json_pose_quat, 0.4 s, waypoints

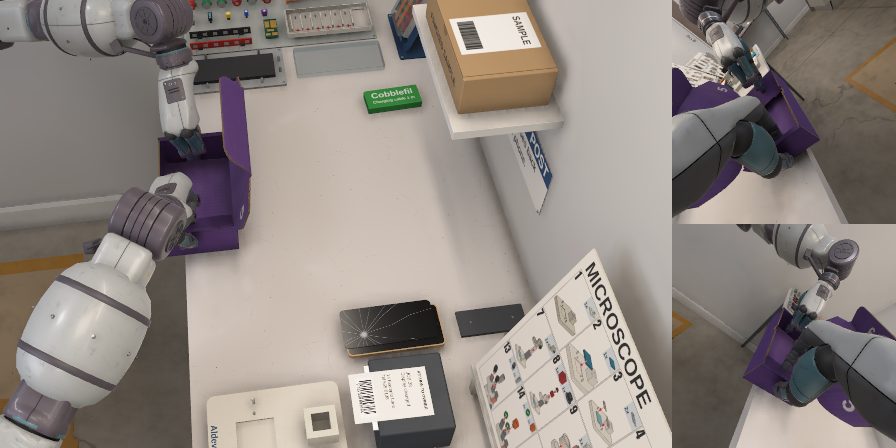R 767 16 61, 21 9 -97, 7 99 11, 10, tips 22 38 153, 23 82 154, 9 54 85. L 782 224 30, 19 3 -98, 0 100 3, 0, tips 23 -45 153, 25 -69 154, 8 -56 78. Base. Camera 893 -789 1132, 9 59 -81, 99 -15 0
{"right": {"position": [0.767, 0.016, 0.061], "rotation": [0.102, 0.039, 0.993, 0.051], "gripper": 0.010, "thumb": [0.022, 0.038, 0.153], "index": [0.023, 0.082, 0.154], "middle": [0.009, 0.054, 0.085]}, "left": {"position": [0.782, 0.224, 0.030], "rotation": [0.097, 0.002, 0.995, 0.013], "gripper": 0.000, "thumb": [0.023, -0.045, 0.153], "index": [0.025, -0.069, 0.154], "middle": [0.008, -0.056, 0.078]}, "base": [0.000, 0.000, 0.000]}

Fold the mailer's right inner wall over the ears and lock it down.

{"right": {"position": [0.768, 0.018, 0.048], "rotation": [0.092, 0.049, 0.993, -0.053], "gripper": 0.011, "thumb": [0.022, 0.037, 0.153], "middle": [0.009, 0.054, 0.089]}, "left": {"position": [0.782, 0.225, 0.029], "rotation": [0.096, 0.002, 0.995, 0.012], "thumb": [0.026, -0.063, 0.147], "index": [0.028, -0.055, 0.148], "middle": [0.009, -0.056, 0.080]}, "base": [0.001, 0.000, 0.000]}
